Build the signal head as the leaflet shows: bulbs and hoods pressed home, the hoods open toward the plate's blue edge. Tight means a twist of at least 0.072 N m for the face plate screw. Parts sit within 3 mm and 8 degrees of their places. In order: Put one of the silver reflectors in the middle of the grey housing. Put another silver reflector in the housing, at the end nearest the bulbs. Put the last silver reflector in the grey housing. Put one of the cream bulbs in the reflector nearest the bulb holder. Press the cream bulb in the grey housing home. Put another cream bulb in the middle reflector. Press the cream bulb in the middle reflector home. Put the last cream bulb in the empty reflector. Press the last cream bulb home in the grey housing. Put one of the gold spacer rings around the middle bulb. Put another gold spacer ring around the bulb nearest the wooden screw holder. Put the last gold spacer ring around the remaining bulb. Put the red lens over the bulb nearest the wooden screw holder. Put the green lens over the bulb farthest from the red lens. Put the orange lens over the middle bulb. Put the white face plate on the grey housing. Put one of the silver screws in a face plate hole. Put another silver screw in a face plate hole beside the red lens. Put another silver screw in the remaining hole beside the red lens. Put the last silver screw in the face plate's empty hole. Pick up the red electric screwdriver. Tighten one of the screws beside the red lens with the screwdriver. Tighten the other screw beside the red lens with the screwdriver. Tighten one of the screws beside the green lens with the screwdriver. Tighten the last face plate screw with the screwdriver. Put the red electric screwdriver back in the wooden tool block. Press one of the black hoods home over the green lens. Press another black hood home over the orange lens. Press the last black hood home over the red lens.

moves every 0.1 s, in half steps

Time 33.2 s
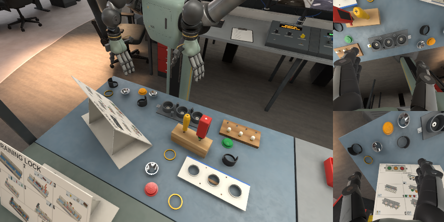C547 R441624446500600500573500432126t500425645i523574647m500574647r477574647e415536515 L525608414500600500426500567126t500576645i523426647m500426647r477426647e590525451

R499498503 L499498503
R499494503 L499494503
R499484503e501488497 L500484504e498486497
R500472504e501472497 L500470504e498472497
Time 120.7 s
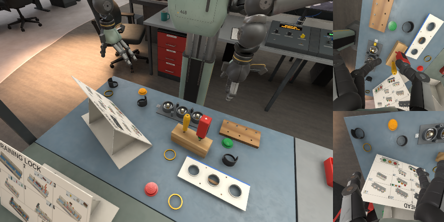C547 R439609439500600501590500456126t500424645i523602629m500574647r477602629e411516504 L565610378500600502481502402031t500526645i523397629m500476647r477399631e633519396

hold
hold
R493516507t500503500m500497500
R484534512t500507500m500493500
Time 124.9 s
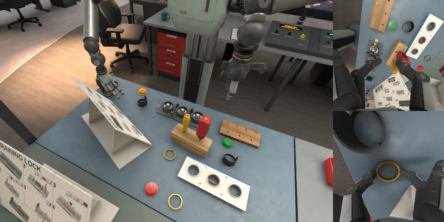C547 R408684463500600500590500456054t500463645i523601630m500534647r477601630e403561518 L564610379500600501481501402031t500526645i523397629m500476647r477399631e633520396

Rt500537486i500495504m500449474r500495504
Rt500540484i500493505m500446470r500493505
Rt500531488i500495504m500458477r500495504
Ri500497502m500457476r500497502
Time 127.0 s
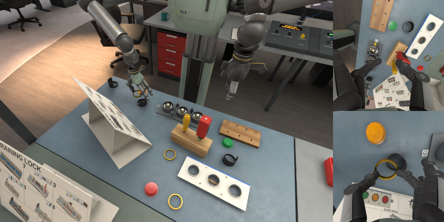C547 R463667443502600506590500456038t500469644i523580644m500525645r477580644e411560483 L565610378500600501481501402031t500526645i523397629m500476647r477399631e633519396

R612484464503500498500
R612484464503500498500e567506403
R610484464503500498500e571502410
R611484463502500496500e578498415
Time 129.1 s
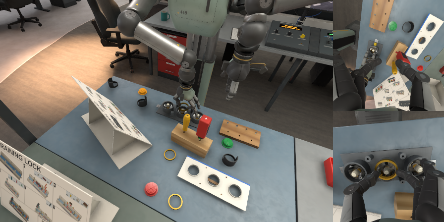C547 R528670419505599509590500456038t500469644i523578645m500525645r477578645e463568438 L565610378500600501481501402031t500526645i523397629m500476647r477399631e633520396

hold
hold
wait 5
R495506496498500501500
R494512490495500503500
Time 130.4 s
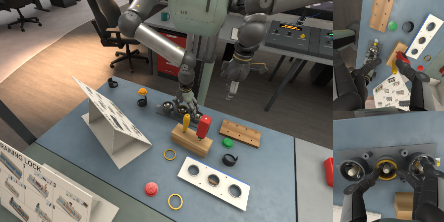C547 R527673417503600507590500456038t500469644i523578645m500525645r477578645e464569438 L565610378500600501481501402031t500526645i523397629m500476647r477399631e633520396

R496502498
R497502499
R498502501
R498504501
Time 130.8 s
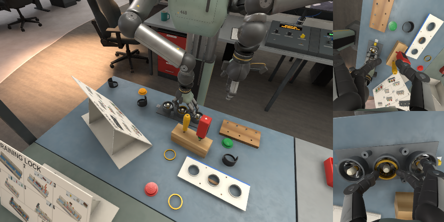C547 R526674416503600507590500456038t500469644i523578645m500525645r477578645e464569438 L565610378500600501481501402031t500526645i523397629m500476647r477399631e633520396

hold
hold
R498502501m500455473 Lt500502500m500498500
Rt500524492i500506497m500466484r500506497 Lt500505500m500495500
Rt500505499i500517491m500492497r500517491 Lt500508500m500492500
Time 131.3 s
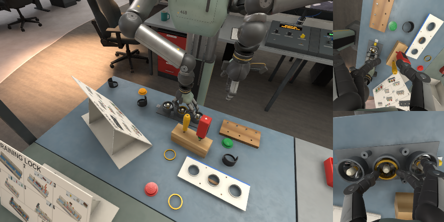C547 R526674416503600507590501456038t500469644i523580644m500525645r477580644e465570438 L565610378500600501481501402037t500528645i523397629m500474647r477399631e633520396

Rt500491501i500520488m500512501r500520488 Lt500511500m500489500
Rt500488501i500516489m500516501r500516489 Lt500512500m500488500
R499498503t500486502i500511491m500518502r500511491 L497500502t500510500
R498490504t500487501m500509501 L482504495500492500500
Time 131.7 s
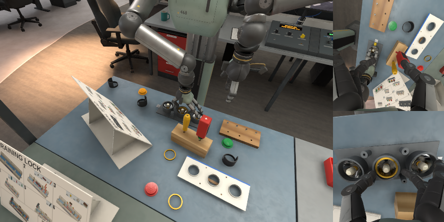C547 R526674416503600507590501456063t500460645i523600631m500540647r477600631e465570438 L564610378500600502482501402060t500539645i523397629m500462647r477399630e633520396

R496476505t500494500m500502500 L465510486500484500500
R484460508497500499500t500499500m500499500e479470501 L444518479500472500500
R467446511t500502500 L427524471500458500500
R444436517498500501500 L413530463500444500500
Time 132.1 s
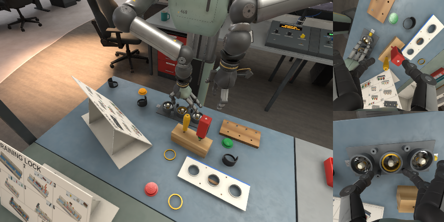C547 R523666417503600506590500456066t500456645i523602629m500540647r477602629e459564439 L554614373500600502503502400063t500541645i523397629m500461647r477399630e621520390

R423432520498500501500e430436521 L402536458500434500500
R411432524498500501500e424420529 L399538457500426500500e392528472
R407434528498498501500e421430543 L405542458499422498500e393530478
R405434530497500502500 L409550461497418499500
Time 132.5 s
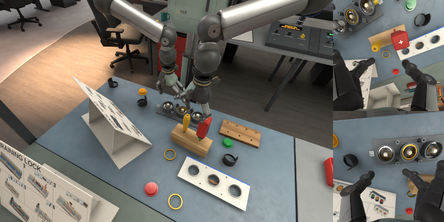C547 R505651422502600504590499456065t500458645i523602629m500540647r477602629e442549446 L532623363500600502555501416063t500542645i523397629m500461647r477399630e598526384

R403438531e421438562 L416564465498416501500
R403438526498500501500e430428568 L427574468500418500500
R403438526e435434577 L441582474500422500500
R404440528499500503500 L454590480498426501500
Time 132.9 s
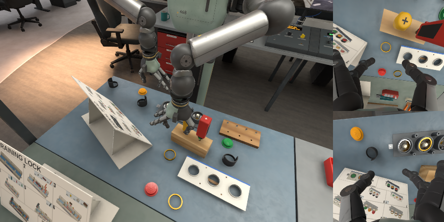C547 R480636429502600502590499456065t500458645i523602629m500540647r477602629e426534462 L514642355500600502596500470063t500542645i523397629m500461647r477399630e578540383

R406438527498500504500 L467596485498428501500
R405436525e449458592 L479602490500432500500
R406438527498500501500e461446596 L490604495500438500500
R406440527e467458594 L497596499497448499500
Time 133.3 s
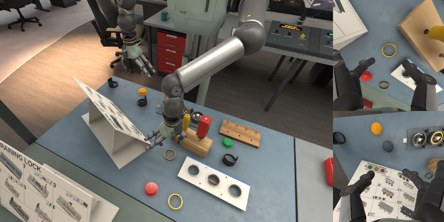C547 R459622435501600500590499456065t500458645i523602629m500540647r477602629e414524483 L509664353500600501598500520063t500542645i523397629m500461647r477399630e568558386

R407438526499500503500 L503584501497462499500
R418446524e481484574 L503562501498480501500
R432456520e495474555 L503540501
R451466512e499478536 L504520502
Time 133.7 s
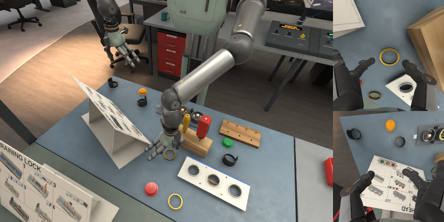C547 R441611440500600499590499456065t500458645i523602629m500540647r477602629e410519502 L509677353500600501595500533063t500542645i523397629m500461647r477399630e563569389

R468474509e500490522 L506504501500500500500
R484486505
hold
hold
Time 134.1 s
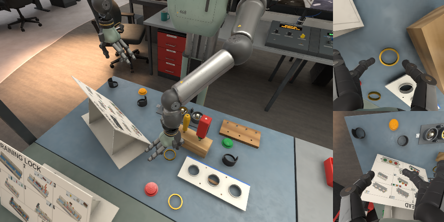C547 R438609440500600500590500456065t500458645i523602629m500540647r477602629e410518506 L509677353500600501594499533063t500542645i523397629m500461647r477399630e563569389

hold
hold
hold
R507498500 L506498501
hold
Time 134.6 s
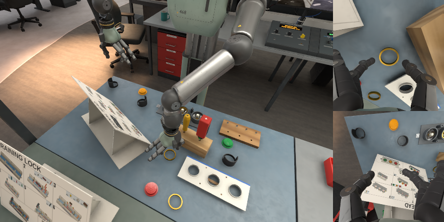C547 R438609440500600500590500456065t500458645i523602629m500540647r477602629e410518505 L509677352500600501594499533063t500542645i523397629m500461647r477399630e563569389

R506498501
hold
hold
L506510498
L510524496
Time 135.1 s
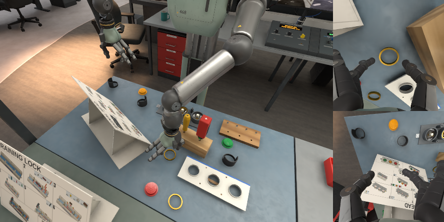C547 R439609440500600500590500456065t500458645i523602629m500540647r477602629e410518505 L509677352500600501595500533063t500542645i523397629m500461647r477399630e563570389

L509532499
L504528500
L502516503
hold
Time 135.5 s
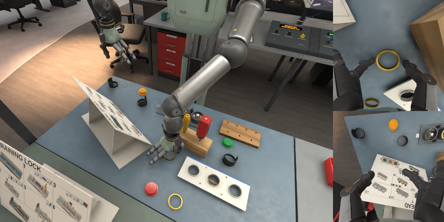C547 R438609440500600500590500456065t500458645i523602629m500540647r477602629e410518505 L510684352500600501595499533063t500542645i523397629m500461647r477399630e561574391

L504498502
hold
Lt500498500m500502500r500499499
Lt500495500m500505500
hold
Lt500495500m500505500r500498498
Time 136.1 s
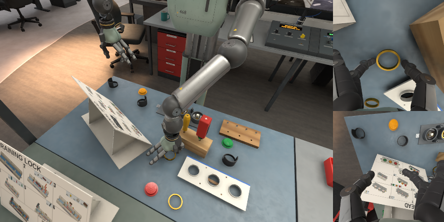C547 R438609440500600500590500456065t500458645i523602629m500540647r477602629e410518505 L510684352500600501595500533056t500538645i523397629m500464647r477399631e561574391

Lt500495500m500505500
Lt500495500m500505500
Lt500493499i500501501m500512498r500498498
Lt500478494i500503503m500535488r500501501
Lt500464486i500506505m500552473r500504503
Lt500461483i500508506m500554469r500506505
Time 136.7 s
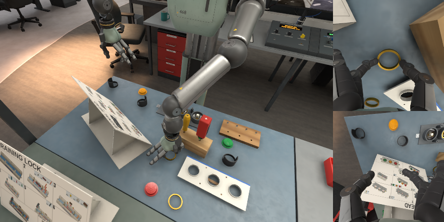C547 R439609440500600500590500456065t500458645i523602629m500540647r477602629e410518505 L510683351500600500595500533038t500531644i523400631m500475644r477401633e561574391

Lt500468487i500507505m500543476r500507505
Li500506505m500544475r500506505
Lt500467486i500507504r500506504
Li500507504m500545474r500506504
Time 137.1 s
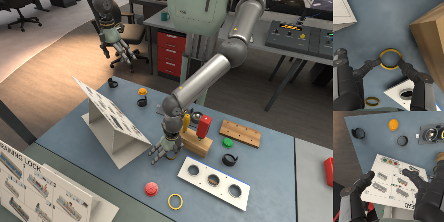C547 R439609440500600500590500456065t500458645i523602629m500540647r477602629e410518505 L510683351500600501595500533037t500530644i523407637m500475644r477409638e561574391

Li500504503
L505502504r500504503
L505484504
L504460502501500502500
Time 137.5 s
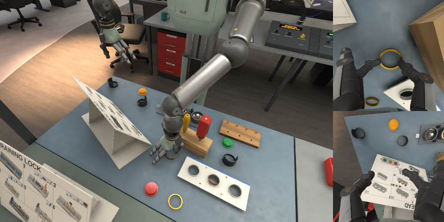C547 R438609440500600500590500456065t500458645i523602629m500540647r477602629e410518505 L510683352500600501595499533037t500530644i523413641m500475645r477413641e562573391

L503426501501504502500m500545473r500498499
L504404502503506501500e521438482
L503384501503508501500e521426484
L505378504503512501500e519424485
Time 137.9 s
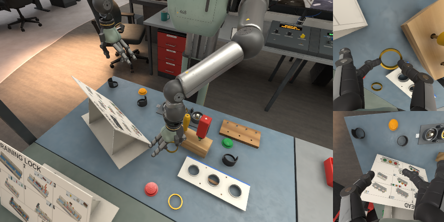C547 R439609440500600500590500456065t500458645i523602629m500540647r477602629e410518505 L511666351500600502595500530037t500530644i523411640m500475645r477413641e569560385

L507378507503512501500e520422490
L511378514506512501500e522414493
L522392527504512500500e528412499
L528406537503512501500e534420502
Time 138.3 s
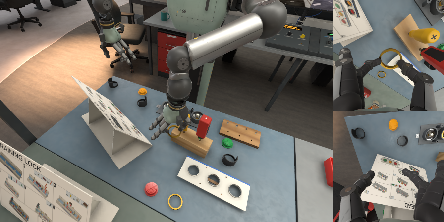C547 R438609440500600500590500456065t500458645i523602629m500540647r477602629e410518505 L512637354499600504598500520037t500530644i523411640m500475645r477413641e576540383

L537424550503512501500e545430504
L544436562503512501500e553442504
L554452577504512500500e565466501
L560466587504512500500e573488499
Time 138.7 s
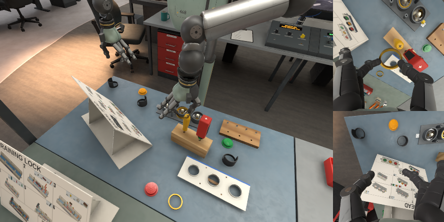C547 R439609440500600500590500456065t500458645i523602629m500540647r477602629e410518505 L522623368499600506599500511037t500530644i523411640m500475645r477413641e590528384

L567482595504514500500
L569496598504514500500
L567512597504514500500
L560526590503514501500e552516503
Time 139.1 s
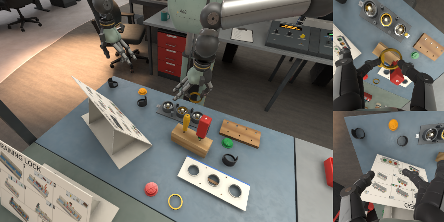C547 R439609440500600500590500456065t500458645i523602629m500540647r477602629e410518505 L536622389500600509600500500037t500530644i523411640m500475645r477413641e606528384

L552544578504512500500e533522500
L545560566504512500500
L535576556503512501500
L527590542502510499500
